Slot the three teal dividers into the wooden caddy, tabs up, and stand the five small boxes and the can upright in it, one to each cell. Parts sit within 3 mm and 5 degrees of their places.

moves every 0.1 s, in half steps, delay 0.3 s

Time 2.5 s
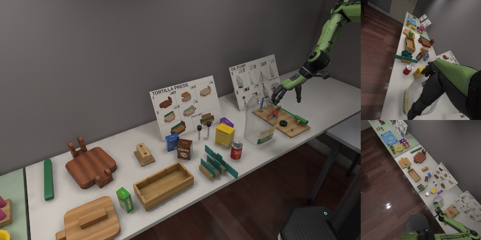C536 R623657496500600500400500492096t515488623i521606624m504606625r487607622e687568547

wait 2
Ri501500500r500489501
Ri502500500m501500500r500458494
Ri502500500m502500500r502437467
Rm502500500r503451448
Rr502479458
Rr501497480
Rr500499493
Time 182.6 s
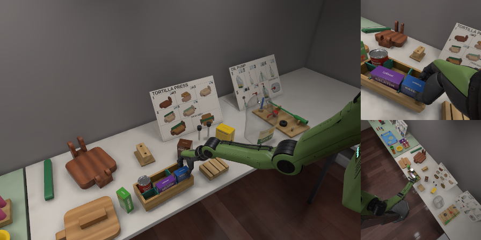C536 R497708436477596484444500583028t516525624i524568625m507567625r490543556e582640387

Rt500498500i500504500m500504500
Rt500493500i500508500m500507500r500499502
Rt499493500m500507500r500499505
Rt499496500i500503500m499504500r500499505
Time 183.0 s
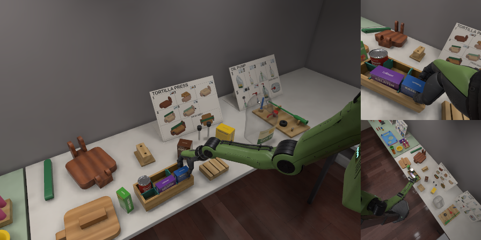C536 R497708436477596484444500583034t516522624i524571626m507571626r490543556e582640387

Rr500499506
Rr500499505
Rr500499504
Rt500501500
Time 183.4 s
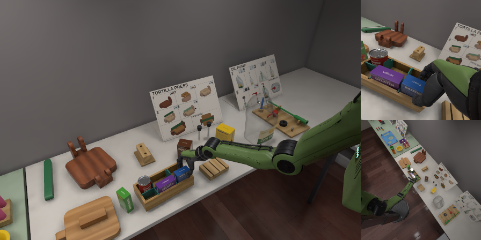C536 R497708436477596484444500583046t516516624i524577626m506577626r490541562e582640387

hold
hold
R500490500t500492500i500508500m500508500
R500480500t499484500i500517500m500516500
R502466504t500478500i499520500m500523499
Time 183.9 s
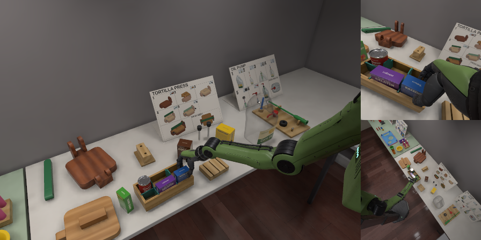C536 R497708436477596484444500583045t516517624i524577626m506577626r490540566e582640387

R510460510503500497500t500483499i499513500m500516499
R530462535509498492500t500491499i500508499
R551470560516496487500
R566474580520496482500t500499500
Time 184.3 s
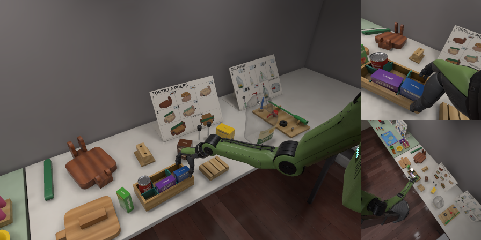C536 R498702438478596485444500583088t515495625i523597626m506599625r490540566e584641387

R574474587521494481500i500501500
R580472589521494478500
R583472584520494475500
R586472581519496477500
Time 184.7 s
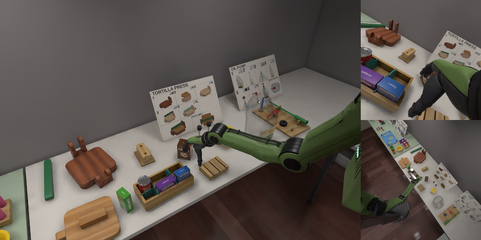C536 R511696453489599497441496581094t515492624i524601625m506601625r490540566e591641393

R590474579518498476500
R594474578516498474500
R595470573514498473500
R596468569513500472500
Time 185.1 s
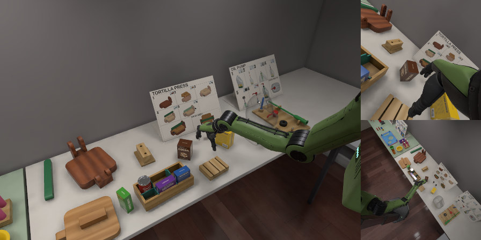C536 R529691470506599511438495578094t515492624i524601625m506601625r490540566e601640402

R597466567513500472500
R597466565513500472500
R594464559512502473500
R581464549509502476500
